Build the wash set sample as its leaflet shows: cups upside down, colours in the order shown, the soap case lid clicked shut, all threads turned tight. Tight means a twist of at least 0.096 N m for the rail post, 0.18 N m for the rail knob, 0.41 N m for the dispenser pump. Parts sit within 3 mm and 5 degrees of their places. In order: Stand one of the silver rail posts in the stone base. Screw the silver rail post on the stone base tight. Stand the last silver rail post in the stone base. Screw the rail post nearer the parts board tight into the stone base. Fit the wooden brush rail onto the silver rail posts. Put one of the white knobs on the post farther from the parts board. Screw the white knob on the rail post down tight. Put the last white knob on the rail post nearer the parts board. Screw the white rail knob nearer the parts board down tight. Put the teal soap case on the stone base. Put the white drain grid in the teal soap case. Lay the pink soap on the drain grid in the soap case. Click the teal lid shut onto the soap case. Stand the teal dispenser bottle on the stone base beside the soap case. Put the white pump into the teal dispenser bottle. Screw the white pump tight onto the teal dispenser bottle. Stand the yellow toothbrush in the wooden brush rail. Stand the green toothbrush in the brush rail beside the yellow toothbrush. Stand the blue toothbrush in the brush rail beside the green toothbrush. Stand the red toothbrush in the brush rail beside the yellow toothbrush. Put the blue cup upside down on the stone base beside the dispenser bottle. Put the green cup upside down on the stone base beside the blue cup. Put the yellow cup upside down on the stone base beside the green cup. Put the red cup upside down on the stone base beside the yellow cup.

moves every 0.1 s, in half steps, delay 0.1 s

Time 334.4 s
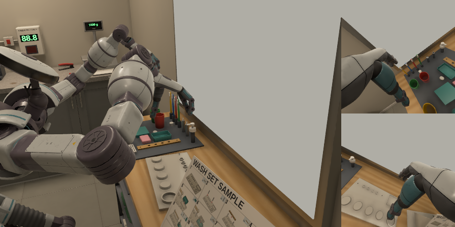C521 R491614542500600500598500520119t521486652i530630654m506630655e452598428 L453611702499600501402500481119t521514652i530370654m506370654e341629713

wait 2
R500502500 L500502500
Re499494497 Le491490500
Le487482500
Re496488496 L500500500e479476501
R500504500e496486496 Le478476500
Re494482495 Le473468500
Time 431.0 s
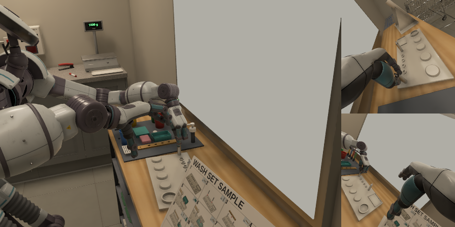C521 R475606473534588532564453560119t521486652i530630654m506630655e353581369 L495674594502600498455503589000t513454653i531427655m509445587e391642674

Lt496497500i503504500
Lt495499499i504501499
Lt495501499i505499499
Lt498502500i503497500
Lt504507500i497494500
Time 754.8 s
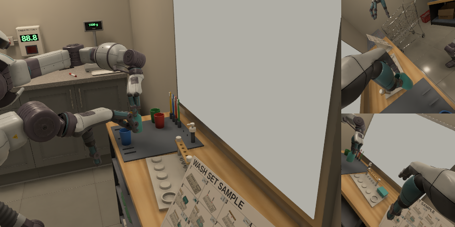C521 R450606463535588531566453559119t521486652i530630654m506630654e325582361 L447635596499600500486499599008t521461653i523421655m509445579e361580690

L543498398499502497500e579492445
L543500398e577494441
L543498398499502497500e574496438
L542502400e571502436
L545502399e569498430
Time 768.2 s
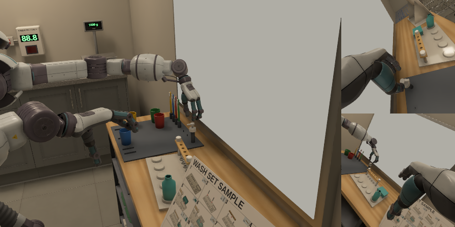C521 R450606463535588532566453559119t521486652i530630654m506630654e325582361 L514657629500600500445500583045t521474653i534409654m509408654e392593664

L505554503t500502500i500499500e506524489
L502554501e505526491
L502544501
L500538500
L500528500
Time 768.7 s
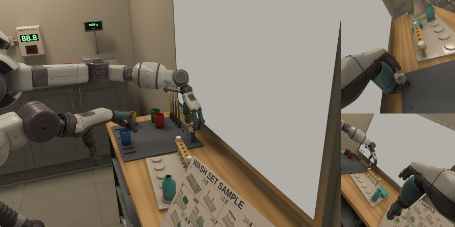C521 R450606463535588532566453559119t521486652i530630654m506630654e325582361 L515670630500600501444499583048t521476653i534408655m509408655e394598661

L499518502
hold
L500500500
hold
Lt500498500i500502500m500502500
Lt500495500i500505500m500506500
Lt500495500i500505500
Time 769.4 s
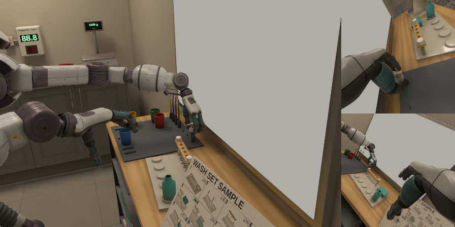C521 R450606463535588532566453559119t521486652i530630654m506630654e325582361 L515673630500600501444499583048t521476653i534408655m509408655e394601660

Lt500495500i500505500m500506500
Lt500496500i500505500m500506500
Lt500496500i500505500m500506500
Lt500496500i500505500m500506500
Lt500496500i500505500m500506500
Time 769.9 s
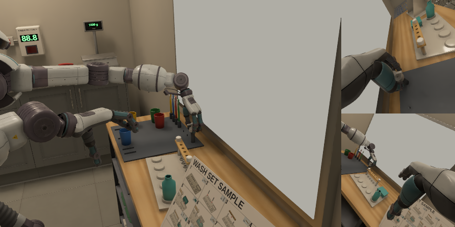C521 R450606463535588532566453559119t521486652i530630654m506630654e325582361 L515673630500600501444499583032t522469653i534416655m509418655e394601660

Lt500501500i500505500m500500499
Lt500496499i500501499m500503498
Lt501488497i499503498m500505497
Lt501485497i499503499m500506498
L500498500t501487497i499505499
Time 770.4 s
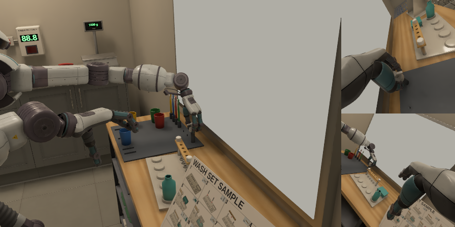C521 R450606463535588532566453559119t521486652i530630654m506630654e325582361 L515673630500600501444499583028t522468653i534420654m509420654e394601660

L500490500
L500478500t500489498m499507498
L500462500
L500448500e496470507
L500432500e498462508
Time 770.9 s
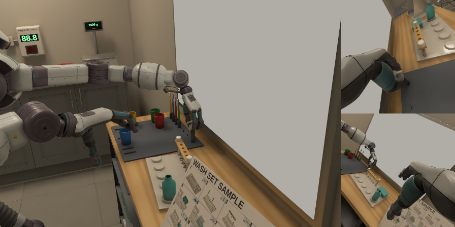C521 R450606463535588532566453559119t521486652i530630654m506630654e325582361 L515669630500600501444499583027t522467653i533419655m509420655e394599661

L498422499e497460510
L497434496e499468506
L498446492e500474504
L495468479499502502500e499484502
L491484466e495490504
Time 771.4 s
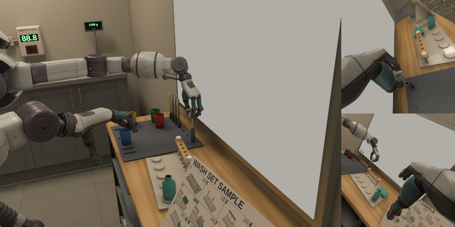C521 R450606463535588532566453559119t521486652i530630654m506630654e325582361 L514651629500600501444500583027t522467653i533419655m508420655e393590663

L485492440500504500500e494492506
L479490421500506500500e495492504
L474490404498506499500e495492504
L471492396498506499500t500487497i499506499e500492500
L472492395500508500500t500485496i499507498m500507497e504492493
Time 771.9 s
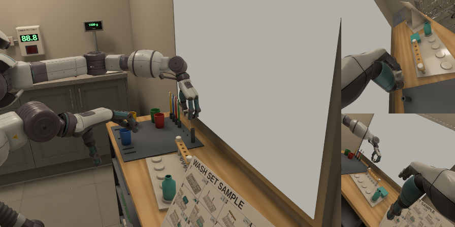C521 R450606463535588532566453559119t521486652i530630654m506630654e325582361 L510648611500600500448500585027t522467653i533419655m508420655e392587664

L472492395500508500500t501484496i499508498m500508497e508490489
L472494395498506499500e512490486
L472492395498506499500t501486496i499507498e514490482
L472492395500508500500t501484496e520490475
L471494396500508500500t501487497i499506499m500507498e521492473
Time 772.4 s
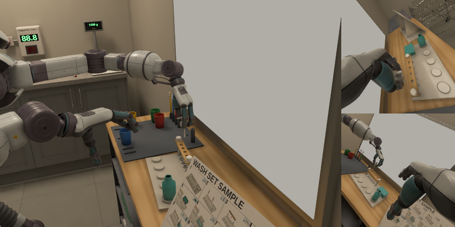C521 R450606463535588532566453559119t521486652i530630654m506630654e325581361 L502646582501600500453500588026t521467653i533420655m509420655e395584661

L471492394498506499500t501488497i499505498m500506498e522490471
L471492396498506499500t501489497e524488468
L471492394498508499500t501488497e527488462
L471494396500506500500t501489498i500505499
L476492405500506500500
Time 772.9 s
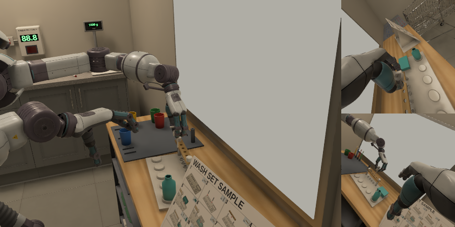C521 R450606463535588532566453559119t521486652i530630654m506630654e325582361 L494644554501600500459500591027t521467653i533419654m509420655e402581652

L478492418498506499500
L482496440498504499500e514488474
L488498462e510490481
L494496481t501488497
Lt501487497i499506499
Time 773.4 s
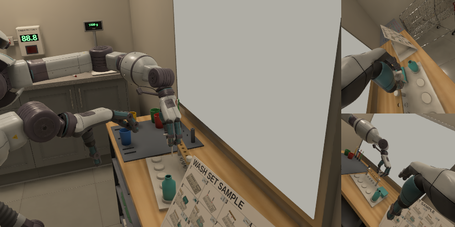C521 R450606463535588532566453559119t521486652i530630654m506630654e325581361 L489642534502600500463500593027t521467653i534420654m509420655e407578643

hold
hold
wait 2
Ri502500500m501500500
Ri503500500m502500500
Ri503500500m503500500
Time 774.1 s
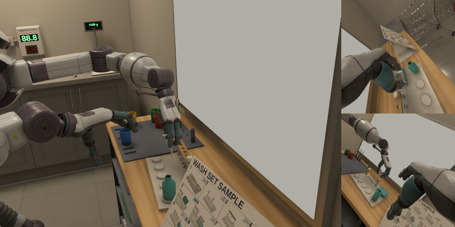C521 R450606463535588532566453559119t521486652i530629654m506630654e325582361 L488642534502600500463501593027t522467653i534420655m509420655e407578643

hold
hold
hold
hold
R512502516502502501500t500501500i500496501m500498500 L497498485500502500500t501489497
R527504535506504501500t500505501i500492501m500495500 L495496468
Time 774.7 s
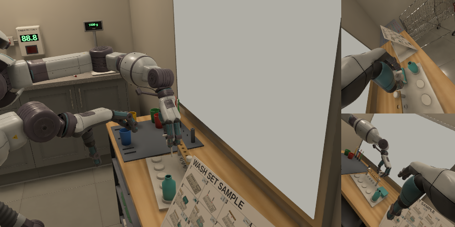C521 R450606463535588532566453559119t521486652i533629654m509630654e325582361 L488642533502600500463501593027t522467653i534420655m509420655e407578643

R542508552512506502500t500508501i500490501m500492500 L493494449501504498500
R553512567517510502500t500510501i500490500m500490500 L491494436499504497500e517488464
R555518575520514504500t500510501i501490500m500489500 L489492424499504497500e518486458
R552522573523514503500t500510500i501490500m500489500 L485492422499504497500e520490454
R538524556521512502500t500511500i500491500m500489500 L487502432498504499500e517500459
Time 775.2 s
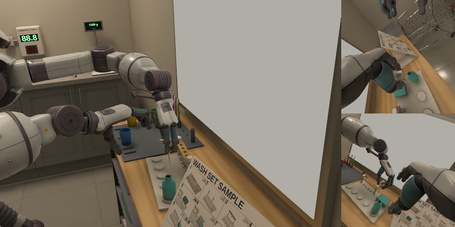C521 R463609480535584541572448546095t522499654i534613655m509616654e344582363 L486640517503600500466501594027t522467653i534420655m509420655e411576634

R524520540519512503500t500510500i500496500m500495500 L491508450498504499500
R515518531517510502500t500504500i500497500m500495500 L494516469
R513520527515510501500t500499500i500501500m501500500 L497522489
R515528526519512503500t500510500i499494500m500493500 L499516497
R517536527523516503500t499500500i500499500m500499500
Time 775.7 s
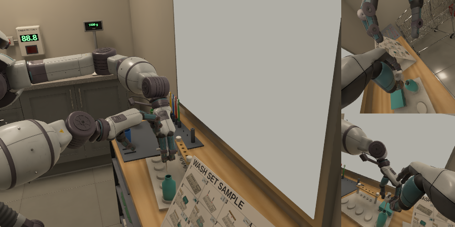C521 R469615491537578551578444529078t522508653i534606655m509608654e356584366 L484644507503600499468502595027t522467653i534420655m509420655e415578627

R515540526527518505500t500504500i500498500m500497500
R514546525530518507500t500497500i500503500m500502501 Lt501488498i499506498
R512550524528516508500m500502501 L495490493499502497500t501486497m500508497
R510554524522512510500i499504500 Lt501484496i499507498
R511554522517510511500m500503502 Lm500509497
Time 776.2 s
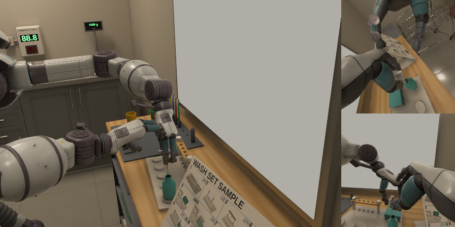C521 R472622496544563564581442501073t521511654i535607655m509603653e361589368 L485647509500600497467503594026t521467653i534420654m509420655e414581627

R510552519514508512500m500506503
R509560516516508513500i497492501m500508504
R509570516518508517500i495489501m500510504
R511586513522512518500i493484501m500511504
R512600511526514523500i491478502m499511503
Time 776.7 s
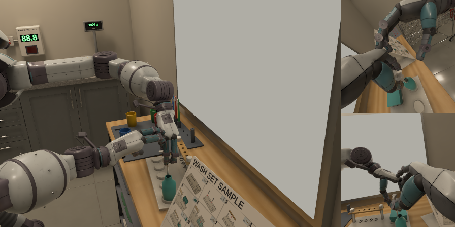C521 R472629499552548571580443481081t521511654i543622652m509601654e365596370 L485648510498600497465502594026t522467653i534420654m509420655e414582627

R515612506528514528500i487471502
R515620501528516533500i481462504m499509502
R504502500500500500500t500496500i472454505m499513501 L504504500500500500500
R505480507490494497500i464451507 L503504499
Ri493480499m500500498
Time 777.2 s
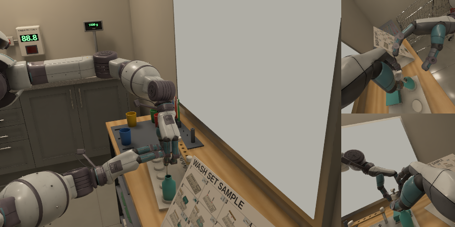C521 R471634498560530574573443463077t522509654i531596654m509615656e367607373 L485649509493600500463497593026t521467653i534420654m509421654e415582625

Ri502513501m500494499
Ri505521501m500493499
Rt500498500i505513501m500498500
R498502495t500502500i503504500m500498501
R492502489t500504500m500496501
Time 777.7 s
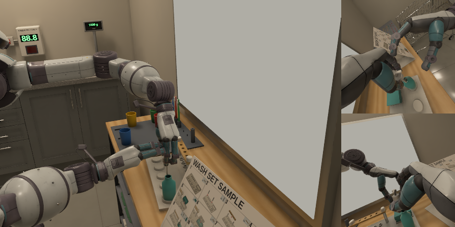C521 R471636499558534574577448463081t521506654i533605655m509610654e367606373 L485649509496600500465499594026t521467653i534420654m509421655e415582625

R486500479t500504500m500495500
R481498472t500499500m500500499
R477504467502500501500t500511500i500494500m500495499
R475514466507502504500t500500499i500500499m500499500 Lt501486497i499506498m499506497
R481518476509504505500t500505500i500498500m500496500 Lt501489498i499504499m499505498
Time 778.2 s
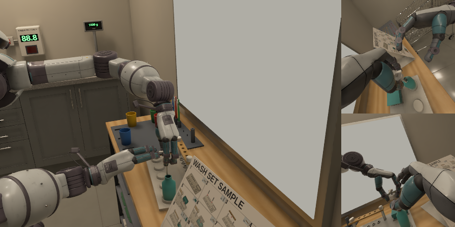C521 R466637492558534574578449463069t522514654i533602655m509605654e361601369 L485649509497600500465499594026t521467653i534420654m509421655e415581625

R490518488507504504500t500496500i500503500m500501501e488510498
R497518496507504504500t500498500i500502500e489524499
R499518497507504504500m500502500e490530502
R501514498505504503500i500501500e488530501
R499514497505504503500e487532502 Lt501486497i499506498m500507497
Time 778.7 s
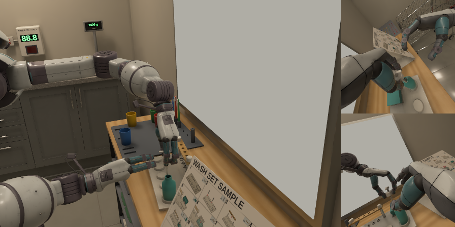C521 R464641490559531575578455457074t521511653i534605654m509605655e357604369 L485649509497600500465499594027t521467653i534420654m509421655e415581625

R499520497509504505500e482542504 Lt501485496i499507498
R497526496511506506500e479548505 Lt501489498i499505499m500506498
R497528496511508506500e477554508 Lt501487497i499506499
R497534496515508506500e471568512 Lt501489498i499505499
R496538495517510507500e462580516 Lt501487497i499506498
